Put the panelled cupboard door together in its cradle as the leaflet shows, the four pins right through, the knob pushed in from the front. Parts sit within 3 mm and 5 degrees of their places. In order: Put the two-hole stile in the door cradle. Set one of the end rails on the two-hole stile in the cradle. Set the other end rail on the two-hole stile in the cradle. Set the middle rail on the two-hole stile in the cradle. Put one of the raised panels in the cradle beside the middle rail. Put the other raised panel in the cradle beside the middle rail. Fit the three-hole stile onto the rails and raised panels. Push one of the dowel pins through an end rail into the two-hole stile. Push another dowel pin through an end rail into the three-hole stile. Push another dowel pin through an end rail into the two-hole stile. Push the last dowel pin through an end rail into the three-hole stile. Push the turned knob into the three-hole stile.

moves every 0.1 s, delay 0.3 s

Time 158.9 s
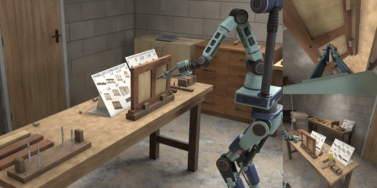C519 R539662827415539535532592475006e649567821

R474485456510506511500
R474485458510505510500
R475485461509505509500
R479487470508504508500
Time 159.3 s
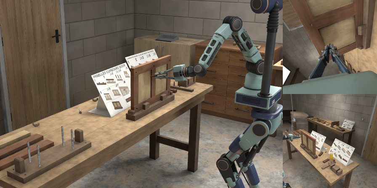C519 R528656808414519547514598486006e637580806

R484491478506502506500
R491494489503500503500
R497497497
hold
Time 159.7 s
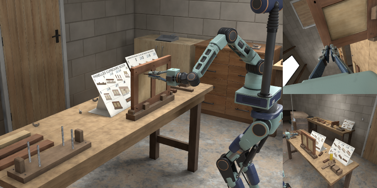C519 R519650792417502555502600498006e630593795

hold
R493500504
R486501507501500499500
R483502509501499499500
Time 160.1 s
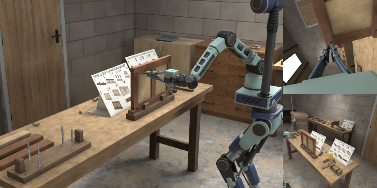C519 R517649790416500555500600499006e630594795

R485501507
R492500504
R497500501
hold
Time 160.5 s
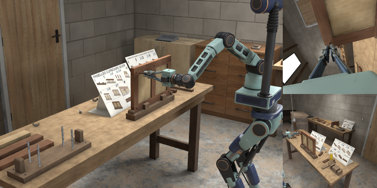C519 R511649793416501555501600500006e627596796

hold
R498500502
R496500503
R495500504500500499500
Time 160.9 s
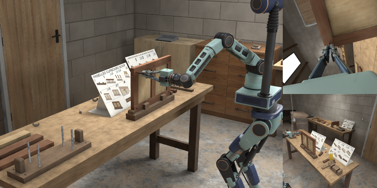C519 R510650794416501554501600500006e627596796

R495500503
R495500504
R493500505
R491500506
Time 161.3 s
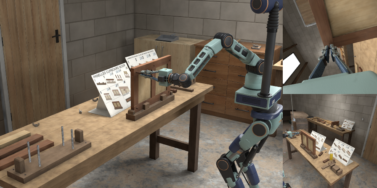C519 R508649795416501554502600500006e626597797

R490500507
R490500507
R490500507
R490499507
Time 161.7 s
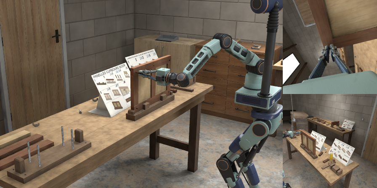C519 R504650798416502554502600500006e624598798

R490499507
R490499507
R491499507
R497500503
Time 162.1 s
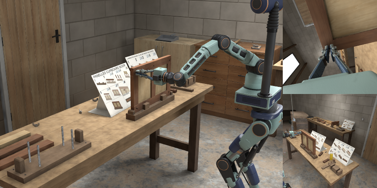C519 R500650801416502554502600500006e622600800

R504500498
R505500497e503499494
R504499497
R504500497
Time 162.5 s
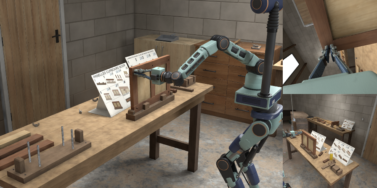C519 R498650802416502554502600500006e622601800

R503500498
hold
hold
R500499500
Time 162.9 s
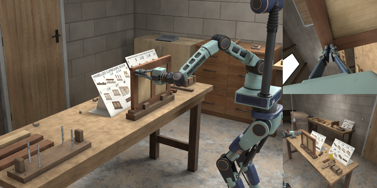C519 R500650801416501554502600500006e623600799

hold
R500499500500500500513
hold
hold
hold
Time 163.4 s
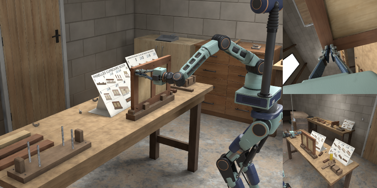C519 R500650801416502554502600500006e623600799

R502501499
R512499492
R521494485500500500508
R521478485
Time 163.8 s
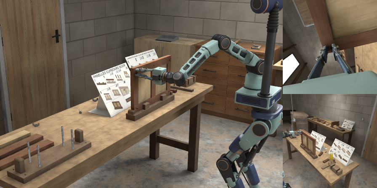C519 R500649800416502554502600500020e623600799

R514462491
R508451495
R505447497
R502447499
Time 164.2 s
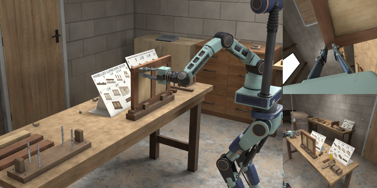C519 R508643795416501554502600500028e629592798

R500450500
R500459500
R500470500
R500485501
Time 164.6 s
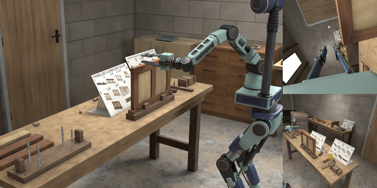C519 R510620794416502554502600500028e635583802

hold
R500500500
hold
hold
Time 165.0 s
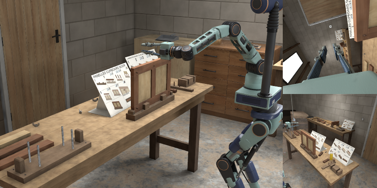C519 R510610794416502554502600500028e637581804

B502497500
B505492500
B508487500
B511481500
B515476500
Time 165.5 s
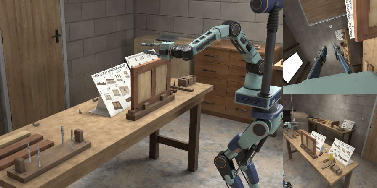C519 R510610795416502554502600500028e637581805

B517473500
B519469500
B521467500
B522465500
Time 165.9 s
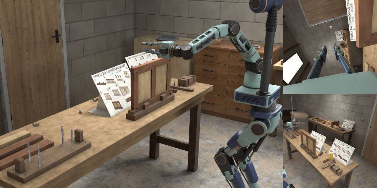C519 R510609805416501554502600500028e638581817

B522465500
B522465500
B521465500
B520467500
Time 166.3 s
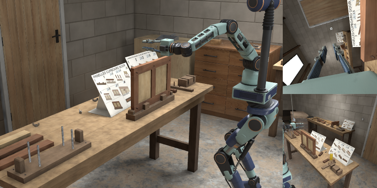C519 R511610823416502554502600500028e639581835

B518470500
B516475500
B514479500
B511483500
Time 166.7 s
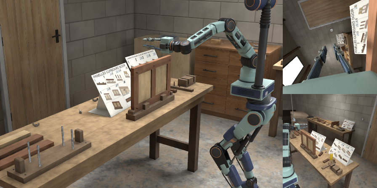C519 R512609841416502554502600500028e640581852

B507488500
B504493500
hold
hold
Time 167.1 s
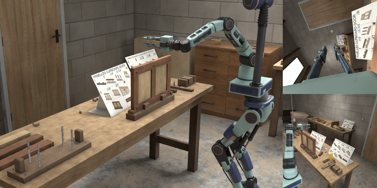C519 R513610851416502554502600500028e640581861

hold
hold
hold
R502507513498497499500
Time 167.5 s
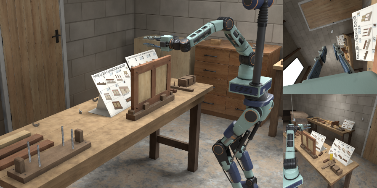C519 R513610852416502554502600500028e640581862

R504514528495493498500
R507516541493490497500
R509518545491489496500
R511519547491488495500
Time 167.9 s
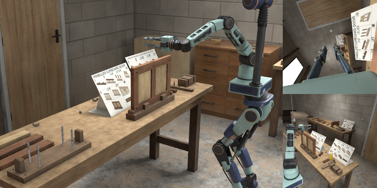C519 R514613858414504550503600497028e643576866

R512520548491488493500
R515520548492489491500
R516519546492490490500
R518521545492491488500
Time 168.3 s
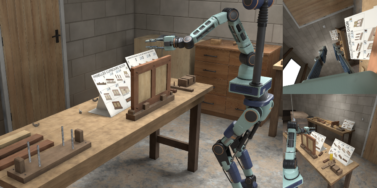C519 R518621878407516533512598485028e655565882

R520522545492492486500
R522524542493494485500
R524527540494495483500
R525529538494497483500
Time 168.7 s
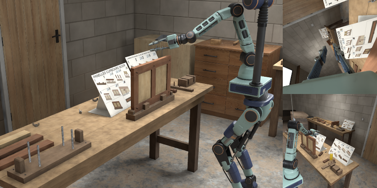C519 R525629898408535516531592477028e665560893

R526531537495500482500
R527534535495501482500
R527534531495502482500
R528536533496504482500
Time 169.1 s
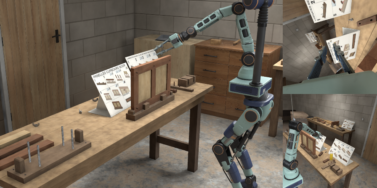C519 R536642915419558509554579471028e669559899

R527537528496504482500
R527537528496505482500
R528537530497506482500
R528536529497506483500
